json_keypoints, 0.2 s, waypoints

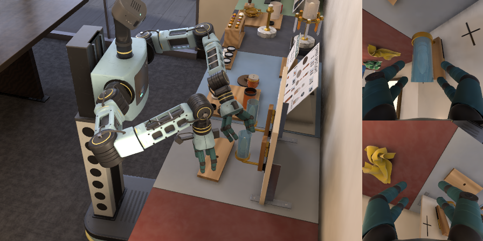R 434 -379 1022, 11 1 -99, -36 93 -3, 60, tips 19 -38 131, 19 38 131, -19 38 131, -19 -38 131. L 545 -169 983, 50 -55 -67, 75 66 1, 69, tips 18 43 131, 19 -42 131, -19 -39 131, -19 39 131. Base. Camera 526 -1338 1950, -14 77 -62, 98 18 0
{"right": {"points": [420.3, -380.3, 1141.6, 448.3, -415.7, 1023.5, 419.3, -341.5, 1021.3], "thumb": [18.5, -38.0, 131.2], "index": [18.6, 37.8, 131.1], "middle": [-18.6, 37.6, 131.0], "ring": [-18.6, -37.9, 131.2]}, "left": {"points": [485.1, -102.5, 1063.0, 578.4, -139.4, 983.6, 512.1, -198.2, 982.5], "thumb": [18.2, 42.8, 130.9], "index": [18.6, -42.0, 131.2], "middle": [-18.6, -38.9, 130.9], "ring": [-18.6, 38.8, 131.0]}, "base": [0.0, 0.0, 0.000]}

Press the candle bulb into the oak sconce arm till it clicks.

{"right": {"points": [420.2, -380.0, 1141.8, 448.3, -415.8, 1023.7, 419.1, -341.0, 1021.4], "thumb": [18.5, -38.4, 131.1], "index": [18.6, 38.2, 131.2], "middle": [-18.6, 37.8, 131.1], "ring": [-18.6, -38.5, 131.1]}, "left": {"points": [457.7, -72.1, 1090.3, 553.6, -106.5, 1010.7, 481.5, -170.2, 1009.5], "thumb": [18.2, 45.9, 130.7], "index": [18.6, -45.9, 130.8], "middle": [-18.6, -45.8, 130.6], "ring": [-18.6, 46.0, 130.6]}}
